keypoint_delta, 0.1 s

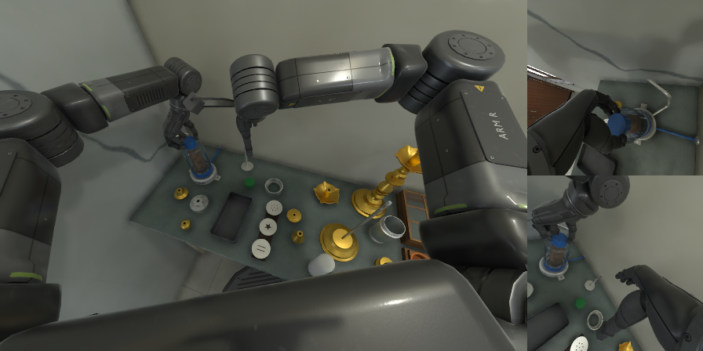R -44 341 365, 0 100 0, -15 0 99, 96, tips 15 -12 123, 21 106 124, 4 106 125, -13 107 122, -28 104 102. L -266 438 456, 20 97 10, 88 -22 43, 39, tips 15 -18 125, 24 -73 126, 6 -72 126, -10 -43 56, -22 -42 51. Base. Head -8 55. Camera 645, 0 82 57, 100 0 0

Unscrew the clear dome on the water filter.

R500500500 L499500503511499489497502499t500501500i500499500m500498500r500500500l501501500 B500500500 E501500
